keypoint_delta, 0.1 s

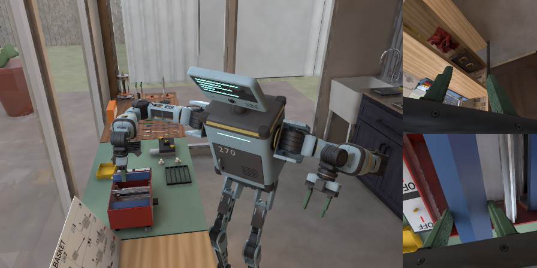R -387 876 1297, 0 100 0, 15 0 -99, 55. L 402 752 889, -34 87 -37, 73 0 -68, 54. Base. Camera 1840, 0 45 90, 100 0 0

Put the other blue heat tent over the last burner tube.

R499513500503499491500499510 L500500500 B500500500
